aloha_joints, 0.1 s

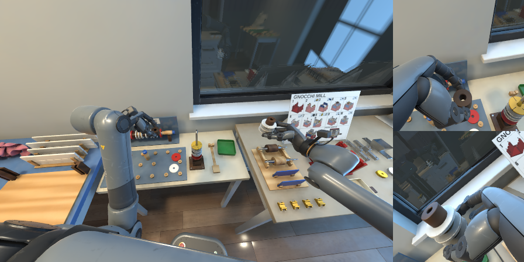R joints -10 76 -15 126 34 -10 115, 548 -230 310, 32 89 -33, 92 -38 -13, 32, tips 17 12 124, 26 77 125, 6 45 63, -14 43 56. L joints 5 1 7 144 14 -107 38, 465 238 324, 14 -49 -86, -92 -37 7, 14, tips 16 -25 124, 25 -66 125, 6 -45 63, -13 -42 57. Torso joints 729. Head 8 47. Camera 129 11 715, 67 10 -73, 15 -99 0
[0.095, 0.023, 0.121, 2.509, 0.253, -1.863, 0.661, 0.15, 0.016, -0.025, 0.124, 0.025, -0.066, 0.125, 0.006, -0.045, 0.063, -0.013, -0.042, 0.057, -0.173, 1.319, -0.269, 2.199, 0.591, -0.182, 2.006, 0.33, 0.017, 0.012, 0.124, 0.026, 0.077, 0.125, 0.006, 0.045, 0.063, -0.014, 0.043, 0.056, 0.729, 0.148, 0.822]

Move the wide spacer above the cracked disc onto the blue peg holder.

[0.006, 0.007, 0.269, 2.507, 0.353, -1.813, 0.527, 0.00, 0.019, -0.039, 0.120, 0.024, -0.053, 0.121, 0.006, -0.045, 0.063, -0.013, -0.041, 0.058, -0.178, 1.315, -0.264, 2.206, 0.585, -0.189, 2.007, 0.18, 0.022, 0.041, 0.118, 0.024, 0.050, 0.118, 0.006, 0.045, 0.063, -0.013, 0.043, 0.056, 0.729, 0.147, 0.823]
